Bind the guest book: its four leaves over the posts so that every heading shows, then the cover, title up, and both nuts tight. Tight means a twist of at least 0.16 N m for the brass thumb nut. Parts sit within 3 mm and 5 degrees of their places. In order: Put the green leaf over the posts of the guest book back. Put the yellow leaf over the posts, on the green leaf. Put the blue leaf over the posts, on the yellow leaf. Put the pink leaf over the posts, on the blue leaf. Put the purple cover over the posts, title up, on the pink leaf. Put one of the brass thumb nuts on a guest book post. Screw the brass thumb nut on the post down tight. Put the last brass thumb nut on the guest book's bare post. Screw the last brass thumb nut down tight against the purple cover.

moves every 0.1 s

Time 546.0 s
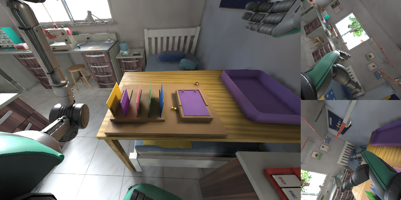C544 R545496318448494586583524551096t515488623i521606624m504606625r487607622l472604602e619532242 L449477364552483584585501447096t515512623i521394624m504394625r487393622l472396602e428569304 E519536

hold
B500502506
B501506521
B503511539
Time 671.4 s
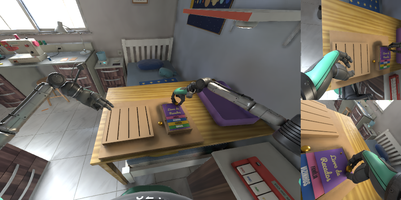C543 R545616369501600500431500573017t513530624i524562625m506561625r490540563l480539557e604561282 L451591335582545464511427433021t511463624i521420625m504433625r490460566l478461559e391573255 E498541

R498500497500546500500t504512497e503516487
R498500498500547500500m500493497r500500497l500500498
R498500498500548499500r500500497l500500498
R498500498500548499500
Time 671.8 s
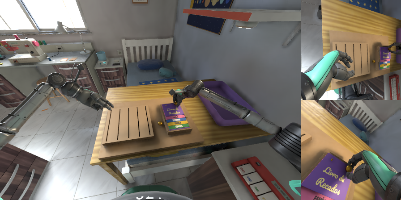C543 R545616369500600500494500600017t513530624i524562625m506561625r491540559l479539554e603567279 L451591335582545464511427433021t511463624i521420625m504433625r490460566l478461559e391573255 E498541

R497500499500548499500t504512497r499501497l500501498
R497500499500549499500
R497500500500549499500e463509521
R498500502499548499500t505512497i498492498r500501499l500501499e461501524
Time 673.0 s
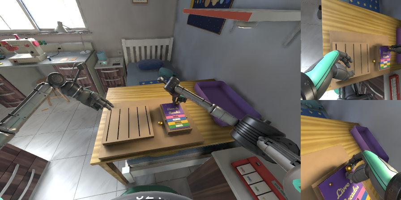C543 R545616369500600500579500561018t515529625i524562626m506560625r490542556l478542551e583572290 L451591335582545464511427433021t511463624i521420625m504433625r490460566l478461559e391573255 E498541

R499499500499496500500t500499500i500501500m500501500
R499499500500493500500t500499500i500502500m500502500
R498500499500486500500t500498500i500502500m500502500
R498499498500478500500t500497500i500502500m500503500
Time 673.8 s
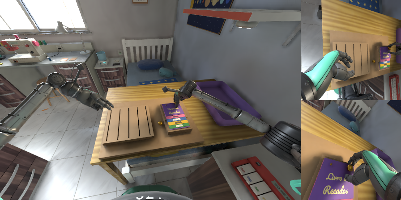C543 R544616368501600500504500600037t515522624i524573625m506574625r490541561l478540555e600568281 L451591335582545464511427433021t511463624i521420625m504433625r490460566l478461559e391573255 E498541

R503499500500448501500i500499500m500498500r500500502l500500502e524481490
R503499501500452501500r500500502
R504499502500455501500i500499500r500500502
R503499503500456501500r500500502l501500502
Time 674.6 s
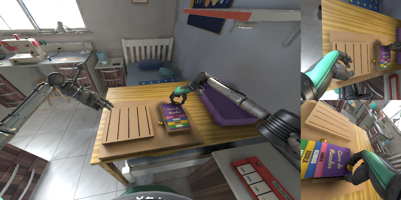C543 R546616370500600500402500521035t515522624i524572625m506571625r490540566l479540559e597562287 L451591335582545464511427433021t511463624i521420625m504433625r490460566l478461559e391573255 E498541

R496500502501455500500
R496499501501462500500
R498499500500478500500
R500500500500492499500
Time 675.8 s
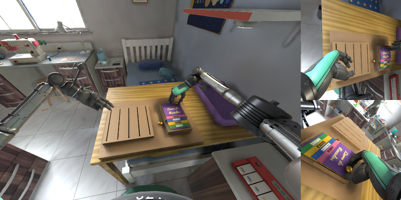C543 R544616370500600500402500483025t515527625i524566625m506567625r490541566l478540559e581558297 L451591335582545464511427433021t511463624i521420625m504433625r490460566l478461559e391573255 E498541

R500500500500507500500t500505500i500495500m500496500
R501500500500512500500t500499500i500495500m500496500e516502492
R501500500500518500500t500499500i500499500m500496501
R502501499500530500500m500496501
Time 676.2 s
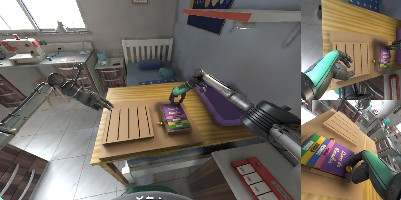C543 R544616370501600500400501505021t514526625i524563626m506562626r490541566l478540559e588560294 L451592335582545464511427433021t511463624i521420625m504433625r490460566l478461559e391573255 E498541

R503501498500541500500i499501500m500495500
R503500498500546500500t501506499i499497499m500499499
R501501498500546500500t502512497i499494499m500497498r500500498l500500499e532497476
R499501497501546500500t502516496i499492498m500495497r500500497l501500497e522502480
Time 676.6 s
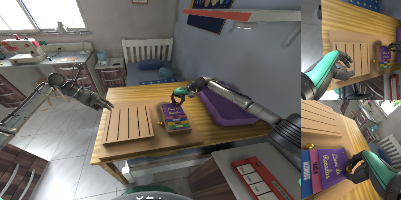C543 R545616370501600500424501565019t514528624i524562626m506562625r490541565l478540559e602561283 L451591335582545464511427433021t511463624i521420625m504433625r490460566l478461559e391573255 E498541

R498500497501545500500e509514483
R498500498500546500500m499493497r500500497
R499500499500548500500t504513497i499493498m499492497r500500497l500500498
R499500499500549500500l500500498
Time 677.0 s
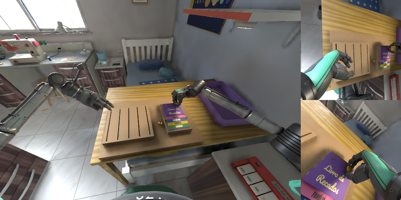C543 R545616369500600500483500599018t513529624i524561626m506562625r490540561l479540555e604567278 L451591335582545464511427433021t511463624i521420625m504433625r490460566l478461559e391573255 E498541

R498500499500549499500r500500497l500500498
R498500500499548499500l500501498
R498500500499548499500r500501497l500501498
R499500501499549499500e461507521
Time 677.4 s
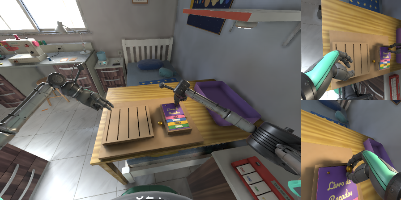C543 R545616369499600500551500586018t513529624i524561626m506562625r490541558l479541553e593573283 L451591335582545464511427433021t511463624i521420625m504433625r490460566l478461559e391573255 E498541

R501500502500547499500l500501498
R501500502500532499500t505513496r499501498
R500500500499514499500
hold
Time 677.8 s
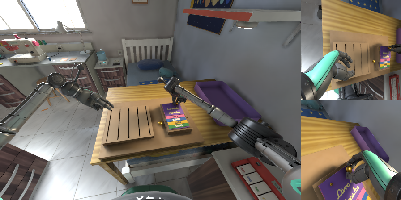C543 R545616370500600501579500561018t515529624i524561626m506561625r490542556l478542551e582574289 L451591335582545464511427433021t511463624i521420625m504433625r490460566l478461559e391573255 E498541

hold
hold
hold
Rt501508498i499495498m500496498r500501500
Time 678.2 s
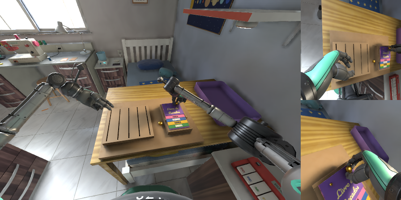C543 R545616370500600500579500561018t515529624i524561626m506561625r490542556l478542551e581574289 L451591335582545464511427433021t511463624i521420625m504433625r490460566l478461559e391573255 E498541

R500499500500498500500t500501500i500499500m500499500r500501500
R500499500500496500500t500499500i500501500m500501500r500499500
R500499499500493500500t500499500i500502500m500501500r500499500e508496499
R498499498500486500500t500499500i500502500m500502500
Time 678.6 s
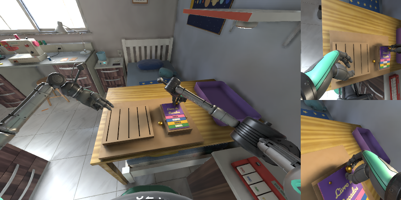C543 R545616370500600501574500567022t515526625i524564626m506563626r490541556l478542551e583573289 L451591335582545464511427433021t511463624i521420625m504433625r490460566l478461559e391573255 E498541

R498499498500478500500t500498500i500502500m500503500
R498500497499464500500t500494500i500508500m500509500r500499502l500499501
R499499497499451501500t500496500i499509499m500509499r500499504l501497503
R501499497500445501500m500506500l501498505e541486479
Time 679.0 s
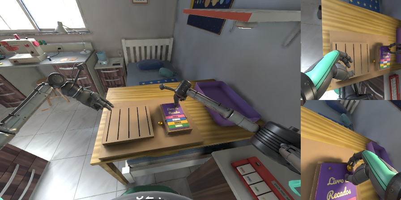C543 R544616369501600499524501597035t515522625i524572625m506572625r490540559l479539553e595571283 L451592335582545464511427433021t511463624i521420625m504433625r490460566l478461559e391573255 E498541

R503499499500445501500i499501500m500501500r500500506
R503499501500448501500l500500502
R502499502500452502500i500498500r500500504l500500502e515483497
R502500502500454502500
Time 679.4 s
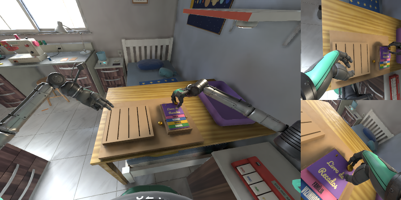C543 R545616369501600499451501587035t515522625i523572625m506572625r490540564l478539557e605564279 L451591335582545464511427433021t511463624i521420625m504433625r490460566l478461559e391573255 E498541

R503499502500455501500r500500502l500500502
R502499503500455501500
R502499503500453501500l501500502
R500500503500451501500
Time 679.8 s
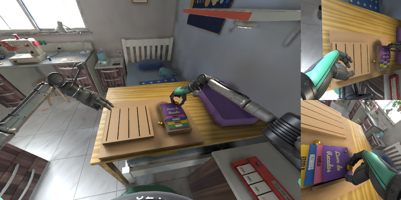C543 R546615370501600499407501537035t515522625i523572625m506572625r490540566l479539559e600563285 L451591335582545464511427433021t511463624i521420625m504433625r490460566l478461559e391573255 E498541

R498499502501452501500
R496499502501456500500
R496499501500463500500
R498499500500479500500
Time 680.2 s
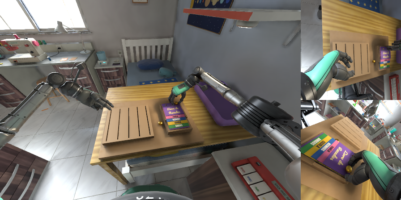C543 R544615370499600500402499479035t515522625i523572625m506572625r490540566l479539560e581559297 L451591335582545464511427433021t511463624i521420625m504433625r490460566l478461559e391573255 E498541

R500500500500493499500
hold
hold
R500500500500501500500t500504500i500497500m500496500
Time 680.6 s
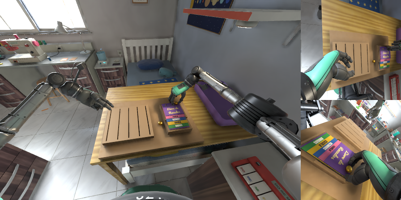C543 R544615370500600500403500477035t515522625i523571625m506572625r490540566l479539560e578557299 L451591335582545464511427433021t511463624i521420625m504433625r490460566l478461559e391573255 E498541

R499500500500502500500t500505500i500496500m500495500
R498500499500504500500t500505500i500496500m500495500
R499500499500505500500t500505500i500496500m500495500
R500500500500506500500t500500499i500496500m500495500
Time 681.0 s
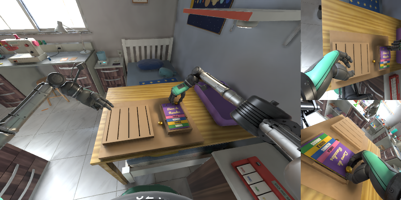C543 R544615370500600500401500483024t514527625i524566625m506565625r490540566l479539560e581559297 L451591335582545464511427433021t511463624i521420625m504433625r490460566l478461559e391573255 E498541

R500500500500507500500t501500500i500496500m500495500
R500500500500511500500t501499500i500496500m500495500
R501500499500517500500i500496500m500495500e523505487
R502501499500524500500i500496500m500495500
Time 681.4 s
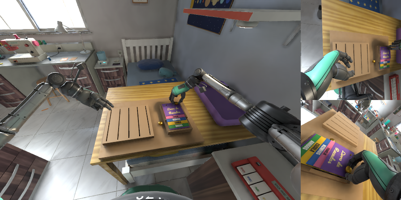C543 R544616370500600500400500503021t515525625i524562625m506559626r490540566l479539560e587561294 L451591335582545464511427433021t511463624i521420625m504433625r490460566l478461559e391573255 E498541

R502500499500530500500i500495500m500500499
R501500498500533500500t501509498i500498499m500497498r500500499l500500499
R500500499501533500500t502518496i499496498m500494497r500500497l500500498
R500500499501533500500t503524493i498493497m500490496l501500497
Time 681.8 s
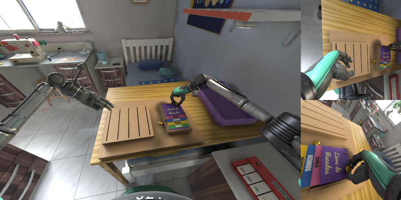C543 R544616370501600500413500549017t514528624i524561625m506559625r490540564l479539558e599563285 L451591335582545464511427433021t511463624i521420625m504433625r490460566l478461559e391573255 E498541

R499500499500533500500t503521494i498491497r500500497
R498500500500533501500t503520494i498490497m499489496r500500497l501501497e513495490
R498500500500530501500m499490496r500500497
R498500500500519500500r500500497l500500498
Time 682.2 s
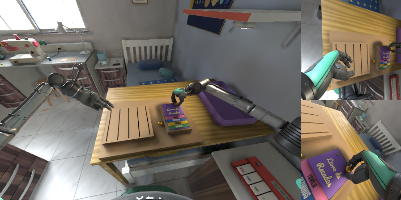C543 R544616370500600500442500582016t513528624i523560625m506557625r490540561l479540555e605562281 L451592335582545464511427433021t511463624i521420625m504433625r490460566l478461559e391573256 E498541

R498500500500508500500r500500497l500500498
hold
Rt505521494i499491497r500501497l500501498
R500500500500500500500
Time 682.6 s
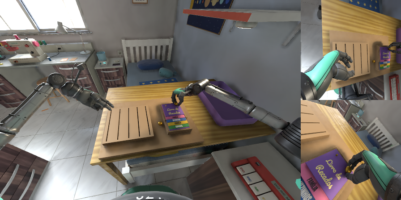C543 R544616370500600501446499584016t513528624i524560625m506557625r490541558l479540552e605562280 L451592335582545464511427433021t511463624i521420625m504433625r490460566l478461559e391573255 E498541

hold
R499500500r499501499l500501499
hold
Rt504518495i498492497m500492496
R498500500499499500500t502508498i499497499m500497498
R497500500499498500500t500499500i500501500m500501500r501499500l500499501
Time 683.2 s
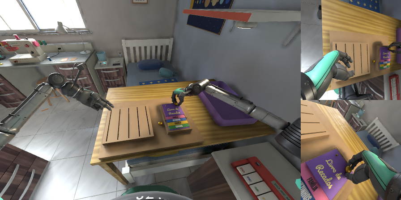C543 R545616370500600501445500584017t514527624i523560625m506558625r490542557l478541551e605562280 L451592335582545464511427433021t511463624i521420625m504433625r490460566l478461559e391573255 E498541

R497499500500496500500t500499500m500501500
R498499499500493500500t500499500i500502500m500501500
R500499498500487500500t501499500i500503500m500502500
R501499498500480500500t501497500i500505500m500505500r500500501
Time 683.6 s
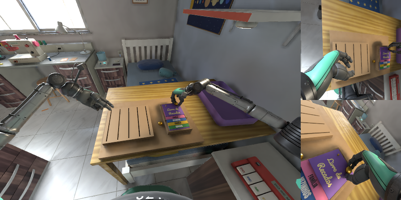C543 R544616370500600501436500577022t513525625i524562625m506560625r491541557l478540552e605562280 L451592335582545464511427433021t511463624i521420625m504433625r490460566l478461559e391573255 E498541

R503499498499471500500t501494500i500509500m500514500r499500503l501499502
R504500498499462500500t501496499m500514499r500499504l501499505
R503499500500457500500t501500500m501507500r500500506
R502499501500456500500l500499503
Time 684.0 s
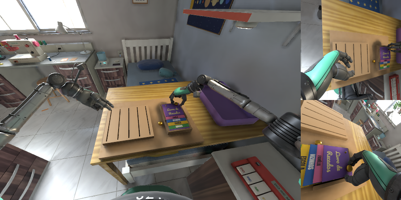C543 R546616369500600500406500535037t515520624i524571625m506573625r491540561l479539556e599562286 L451592335582545464511427433021t511463624i521420625m504433625r490460566l478461559e391573255 E498541

R500500502500456500500m500498500r499501503l500500502
R498500502500457500500r500500502l500500502
R497499500500470500500m500499500r500500502
hold
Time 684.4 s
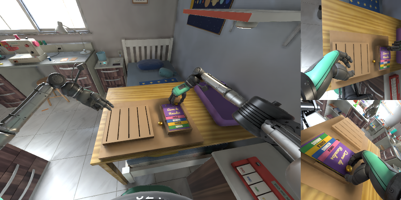C543 R545616369499600500402499479035t515522625i524571625m506572625r490540565l478539559e581558297 L451592335582545464511427433021t511463624i521420625m504433625r490460566l478461559e391573255 E498541

Rl500500501
hold
hold
R500500501500499500500
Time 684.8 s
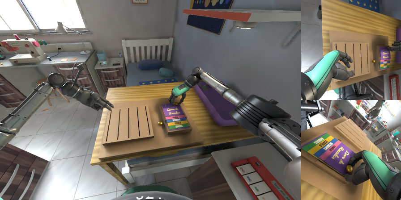C543 R545616369500600500403500477035t515522625i524571625m506571625r490540566l478539560e580558298 L451592335582545464511427433021t511463624i521420625m504433625r490460566l478461559e391573256 E498541

R499500501500500500500t500505500i500496500m500496500
Rt500506500m500495500
R499500499500503500500t500506500i500496500m500495500
R499500499500504500500t500505500i500496500m500495500
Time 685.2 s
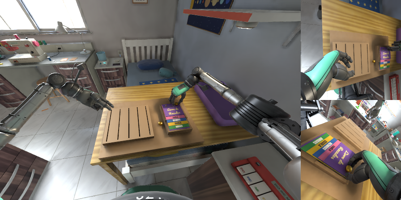C543 R545616370500600500402500479025t515527625i524568625m506567625r490540566l478539560e580558298 L451592335582545464511427433021t511463624i521420625m504433625r490460566l478461559e391573255 E498541

R500500499500505500500t500505500i500496500m500495500
R500500500500506500500t500500499i500496500m500495500
R500500500500508500500i500501500m500495500
R501501500501513500500t501508498i500497499m500498499
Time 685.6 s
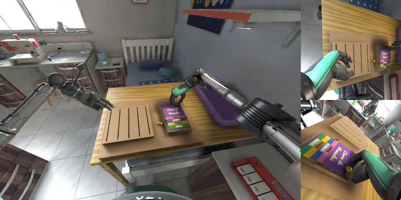C543 R544616369500600500401500488021t514528624i524565625m506562626r490540566l478539560e584560296 L451592335582545464511427433021t511463624i521420625m504433625r490460566l478461559e391573255 E498541

R502501500501519500500t502517496i499494498m500496497r500500497l501500497e526505485
R502500499500526500500t503524493i499491497m499493496
R501500499500531500500t503520493m499492496r500500497
R500499499500533500500t504519494i498490497r500500497l501501497
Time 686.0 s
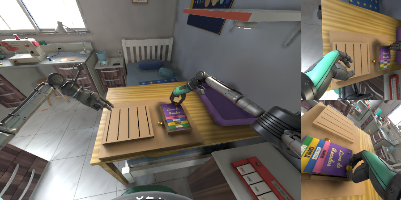C543 R545616369500600500403500524016t513532624i524564625m506562625r490540563l479539557e595562288 L451591335582545464511427433021t511463624i521420625m504433625r490460566l478461559e391573255 E498541

R499499499500533500500t504518494
R499500499500533500500r500500497
R499500499500533500500t505518494r500500497l500500498
R499500500500533500500
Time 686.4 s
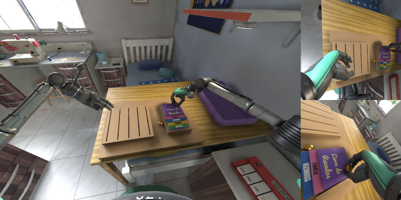C543 R545616369501600500425500567016t513532624i523564625m506562624r491540559l479540554e604562281 L451591335582545464511427433021t511463624i521420625m504433625r490460566l478461559e391573255 E498541

R498499501500528501500r499501498l500500498
R498499501500516501500
R498499500500505500500
Rr500501499l500501499
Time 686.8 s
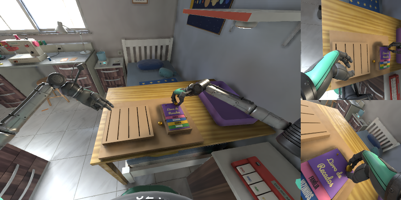C543 R545616369500600500445500584016t513532624i523564625m506562624r490541558l479540552e606562280 L451591335582545464511427433021t511463624i521420625m504433625r490460566l478461559e391573255 E498541

hold
hold
R499499500500511500500r500501499l500501499e501497500
R499500499500522500500
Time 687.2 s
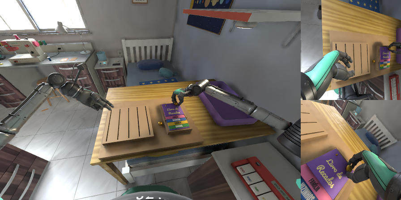C543 R545616369500600500454500589016t513532624i523564625m506562624r490542556l478542551e606562279 L451592335582545464511427433021t511463624i521420625m504433625r490460566l478461559e391573255 E498541

R499500498500529500500
R499500498499533500500
R498500498499535499500
R498500499500536499500
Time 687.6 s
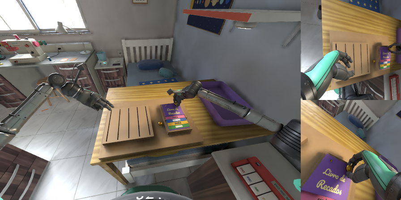C543 R545616369500600500500500600016t513532624i523564625m506562624r490542556l478542551e604564280 L451592335582545464511427433021t511463624i521420625m504433625r490460566l478461559e391573255 E498541

R498500499500536499500
R498500499500536499500
R498500499499536499500t507518494i499489497e474507516
R498500499499536499500
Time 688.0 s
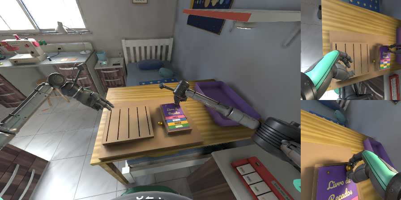C543 R545616368500600501550500586016t513532624i524564625m506562625r490542556l478542551e595568285 L451592335582545464511427433021t511463624i521420625m504433625r490460566l478461559e391573255 E498541

R499500500499536499500
R500500501499534499500
R500500500499522499500
hold
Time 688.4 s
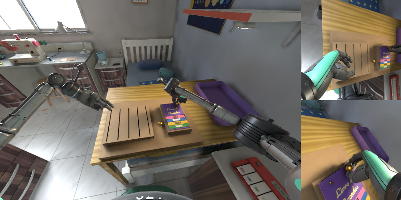C543 R545616369500600501579500561016t514532624i524564625m506562624r490542556l478542551e584571290 L451592335582545464511427433021t511463624i521420625m504433625r490460566l478461559e391573255 E498541

hold
hold
hold
hold
R501500499
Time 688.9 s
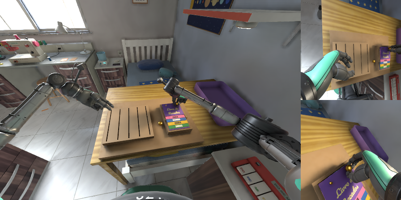C543 R545616369500600500579500561016t514532624i524564625m506562624r490542556l478542551e584571290 L451592335582545464511427433021t511463624i521420625m504433625r490460566l478461559e391573255 E498541

hold
hold
hold
R500499500500500500500t503509498i499494499m500496499
R500499500500498500500t499500500i500499500m500500501
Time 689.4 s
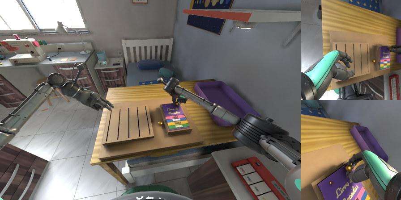C543 R545616368500600500579500561017t514531624i524565626m506562625r490542556l478542551e584571290 L451592335582545464511427433021t511463624i521420625m504433625r490460566l478461559e391573255 E498541

R500499500500496500500t500499500i500501500m500501500
R500499499500493500500t500499500i500502500m500502500
R499499499500486501500t500499500i500502500m500502499
R498499498500478501500t500498500i500503500m500503500e521494492
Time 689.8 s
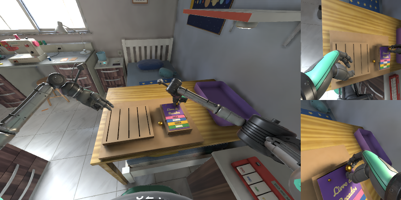C543 R545616368500600500568500573022t514530624i524568626m506564625r490542556l478542551e587570289 L451592335582545464511427433021t511463624i521420625m504433625r490460566l478461559e391573255 E498541

R499499498500464500500t500493500i500506500m500506500r500500503l500499503
R500500498500451500500i499506499m500506500r500499504
R501500498499445501500t501495500m500506500r500497504l501498506
R501499499500445501500i499501500m501505500r500499505l500499503
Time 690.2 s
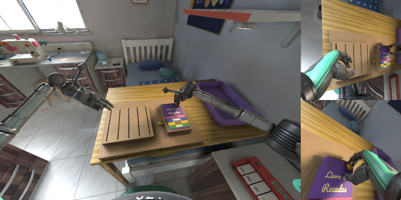C543 R545616368501600499504501600035t515523624i524574625m506571625r490540560l478540555e601566282 L451592335582545464511427433021t511463624i521420625m504433625r490460566l478461559e391573256 E498541

R501499500500449501500i500499500r500499505l500500503e523481489
R502499501500453501500i500498500r500500504l500500502
R501499502500456502500i500497500m501500501
R502499502500457501500r500500502
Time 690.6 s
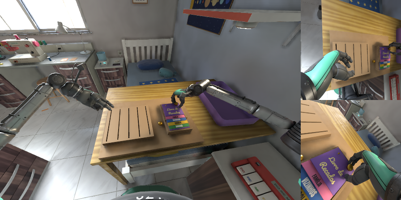C543 R546616368501600500439501580036t515523624i524572625m507573625r490540565l478540558e607560279 L451592335582545464511427433021t511463624i521420625m504433625r490460566l478461559e391573255 E498541

R502499503500457501500i500498500m500498500l501500501
R502500503500454501500m499498500
R500500503500451501500
R498499502500451501500l500499501
